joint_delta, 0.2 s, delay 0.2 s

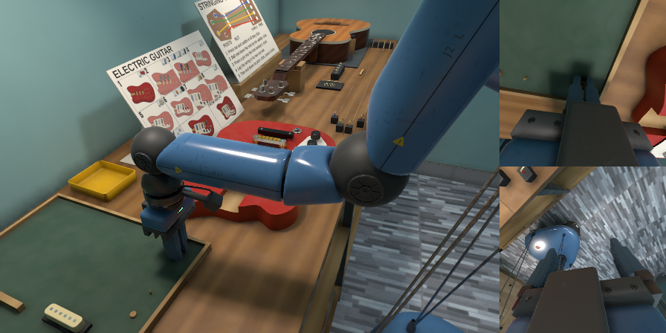R joints 31 -3 116 0 -113 -28, 357 -383 118, 0 0 -100, -5 -100 0, 94. L joints 26 12 81 0 -93 -4, 466 404 22, 0 0 -100, 37 -93 0, 10. Torso joints 771. Base. Camera 8 630 529, 61 -57 -55, -70 -71 -4

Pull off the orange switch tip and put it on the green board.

R499500500500499501500 L500499498500503500515 B500500500
